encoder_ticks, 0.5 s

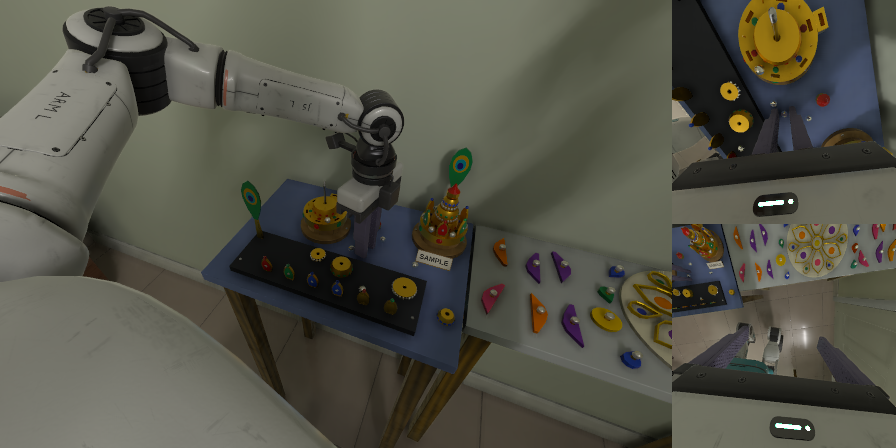R joints 155 25 -126 80 -35 102 -138, 404 -175 362, 0 0 -100, 0 -100 0, 128. L joints 106 46 -118 95 -80 73 -44, 491 261 0, 0 0 -100, 100 2 0, 19. Torso joints 215. Base. Head 38 43. Camera 135 52 436, 58 46 -68, 62 -78 0
3816,2336,617,2962,1647,3209,475,128,3257,2567,708,3128,1140,2883,1551,19,215,0,0,2048,2485,2534

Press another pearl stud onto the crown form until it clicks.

3817,2337,617,2963,1647,3208,475,128,3272,2571,717,3130,1151,2903,1549,0,215,0,0,2048,2485,2534
